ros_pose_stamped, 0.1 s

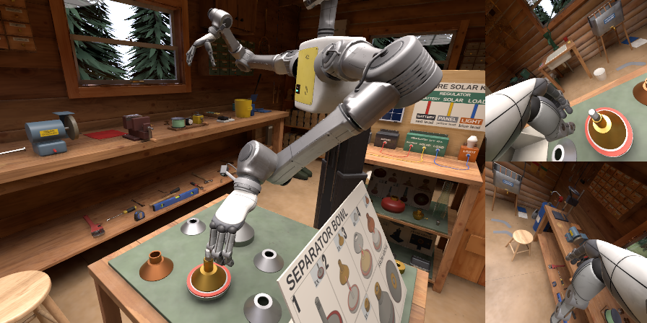R 564 -300 569, 1 0 -100, 100 0 1, 104, tips 9 -10 133, 25 112 135, 7 113 135, -11 113 131. L 499 612 137, 6 8 -99, -54 -83 -10, 16, tips 16 -35 134, 25 -67 135, 7 -66 135, -11 -67 131. Base. Camera 521 1078 525, -12 -94 -33, -99 12 2
right_pose: {position: {x: 0.5644, y: -0.2996, z: 0.5694}, orientation: {x: 0.707, y: 0.707, z: 0.001, w: 0.003}}
right_gripper: {position: 0.1037}
right_thumb: {thumb_x: 0.0088, thumb_y: -0.0100, thumb_z: 0.1331}
right_index: {index_x: 0.0249, index_y: 0.1122, index_z: 0.1349}
right_middle: {middle_x: 0.0065, middle_y: 0.1127, middle_z: 0.1353}
right_ring: {ring_x: -0.0114, ring_y: 0.1131, ring_z: 0.1313}
left_pose: {position: {x: 0.4992, y: 0.6116, z: 0.1367}, orientation: {x: -0.957, y: 0.286, z: -0.018, w: 0.047}}
left_gripper: {position: 0.0155}
left_thumb: {thumb_x: 0.0159, thumb_y: -0.0345, thumb_z: 0.1338}
left_index: {index_x: 0.0249, index_y: -0.0666, index_z: 0.1348}
left_middle: {middle_x: 0.0068, middle_y: -0.0659, middle_z: 0.1352}
left_ring: {ring_x: -0.0112, ring_y: -0.0670, ring_z: 0.1314}
base: {forward: 0.0000, left: 0.0000, turn_left: 0.000}

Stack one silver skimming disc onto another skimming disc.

right_pose: {position: {x: 0.5647, y: -0.2996, z: 0.5693}, orientation: {x: 0.707, y: 0.707, z: 0.001, w: 0.002}}
left_pose: {position: {x: 0.4835, y: 0.6307, z: 0.1283}, orientation: {x: -0.975, y: 0.209, z: -0.016, w: 0.072}}
left_gripper: {position: 0.0133}
left_thumb: {thumb_x: 0.0158, thumb_y: -0.0380, thumb_z: 0.1329}
left_index: {index_x: 0.0243, index_y: -0.0643, index_z: 0.1346}
left_middle: {middle_x: 0.0068, middle_y: -0.0647, middle_z: 0.1348}
left_ring: {ring_x: -0.0112, ring_y: -0.0676, ring_z: 0.1314}
